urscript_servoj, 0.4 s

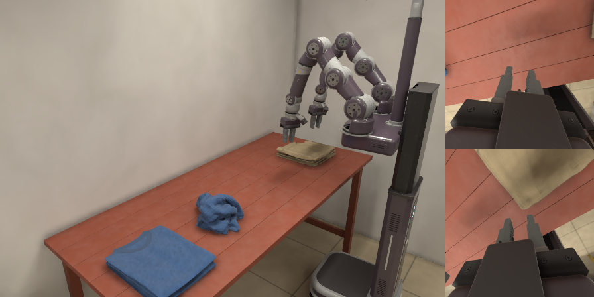R joints -7 40 -10 136 -6 9 44, 391 -151 1052, 9 0 -100, -51 -86 -4, 28. L joints -7 44 -14 133 -4 13 -18, 410 147 1052, 8 1 -100, -50 -87 -5, 28. Torso joints 866. Base. Camera -345 1679 1690, 57 -73 -38, -79 -61 -2
servoj([-0.1285, 0.7035, -0.1721, 2.3656, -0.0981, 0.1592, 0.7603]) # right
rq_move(180) # right
servoj([-0.1271, 0.7648, -0.2389, 2.3148, -0.0759, 0.2206, -0.3196]) # left
rq_move(180) # left
set_torso([0.866])
set_base([0.000, 0.000, 0.0000])

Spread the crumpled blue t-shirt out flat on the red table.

servoj([-0.1287, 0.7032, -0.1718, 2.3661, -0.0998, 0.1587, 0.7622]) # right
servoj([-0.1283, 0.7656, -0.2389, 2.3139, -0.0759, 0.2207, -0.3184]) # left
set_base([0.013, 0.121, 0.0008])
